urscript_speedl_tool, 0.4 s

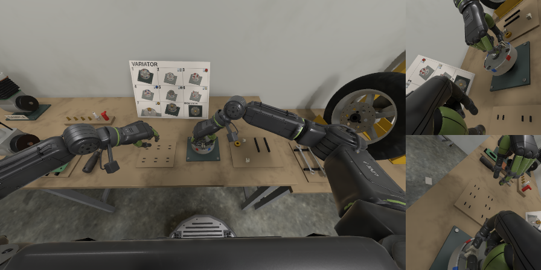R 1 483 328, 0 100 0, -100 0 -1, 3, tips 18 34 106, 18 58 108, 6 45 63, -10 42 56, -22 42 51. L -202 443 315, 8 95 30, -79 24 -56, 8, tips 15 -31 124, 15 -63 125, 6 -44 74, -10 -40 66, -21 -39 60. Base. Head -1 51. Camera 1352, 0 78 62, 100 0 0

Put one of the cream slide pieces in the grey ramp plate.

speedl(in_tool([0.000, -0.005, 0.000, 0.00, 0.00, 0.00]), a=5) # right
rq_move(255) # right
set_thumb([-0.001, -0.003, 0.002]) # right
set_index([0.001, -0.003, -0.003]) # right
set_middle([0.000, 0.000, 0.000]) # right
set_ring([0.000, 0.000, 0.000]) # right
set_little([0.000, 0.000, 0.000]) # right
speedl(in_tool([0.000, 0.000, 0.000, 0.00, 0.00, 0.00]), a=5) # left
rq_move(234) # left
set_thumb([0.000, 0.000, 0.000]) # left
set_index([0.000, 0.000, 0.000]) # left
set_middle([0.000, 0.000, 0.000]) # left
set_ring([0.000, 0.000, 0.000]) # left
set_little([0.000, 0.000, 0.000]) # left
set_base([0.000, 0.000, 0.000])
set_head([0.00, 0.00])
